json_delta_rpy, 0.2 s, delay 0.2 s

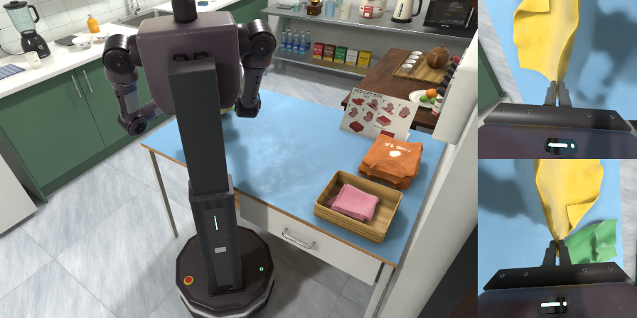R 532 -150 932, 15 12 -98, 85 48 19, 6. L 420 37 931, 17 10 -98, -84 -51 -20, 4. Base. Camera -975 -39 1739, 77 -7 -63, -13 -99 -6

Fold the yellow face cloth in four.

{"right": {"position": {"x": -16.8, "y": 3.6, "z": 25.0}, "rotation": {"roll": 0.7, "pitch": -2.7, "yaw": -5.1}, "grip": 0.00}, "left": {"position": {"x": 0.7, "y": 11.2, "z": 25.3}, "rotation": {"roll": 0.9, "pitch": -2.4, "yaw": -4.8}, "grip": 0.00}}
